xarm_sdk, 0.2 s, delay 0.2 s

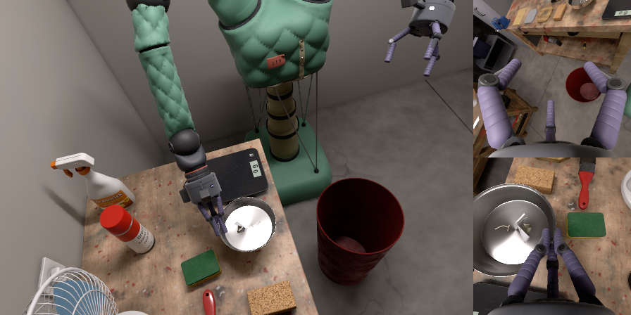R 730 -358 969, 76 11 -64, 48 -76 44, 7. L 555 192 1179, 63 -58 -51, -72 -69 -10, 102. Camera 1074 -251 1728, -59 -2 -81, 21 96 -17
right.set_servo_cartesian([729.9, -357.8, 969.2, 145.7, -38.9, 55.4])
right.set_gripper_position(62)
left.set_servo_cartesian([554.6, 192.5, 1179.0, -168.5, -58.6, -56.1])
left.set_gripper_position(850)

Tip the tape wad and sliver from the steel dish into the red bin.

right.set_servo_cartesian([730.3, -273.0, 958.9, 145.3, -39.4, 70.3])
right.set_gripper_position(3)
left.set_servo_cartesian([554.4, 192.7, 1179.0, -168.4, -58.6, -56.1])
